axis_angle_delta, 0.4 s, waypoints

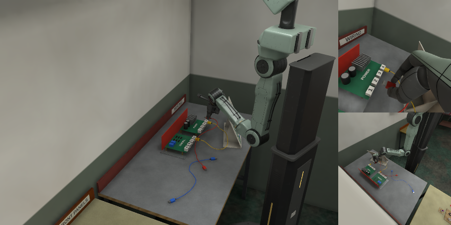R 531 -105 174, 23 10 -97, 37 -93 -1, 3, tips 19 40 148, 21 72 150, 8 54 75, -13 51 67. Base. Camera -716 1316 1221, 67 -57 -48, -66 -75 -1

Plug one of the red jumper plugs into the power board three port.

position: 2.7 -5.5 -7.0; rotation: -0.24 -0.01 -0.97 2.0; gripper: 0.0; thumb: 0.1 0.9 -0.2; index: 0.1 -0.8 -0.3; middle: 0.0 -0.1 0.1; ring: 0.0 0.0 0.0
base: 0.0 0.0 0.0
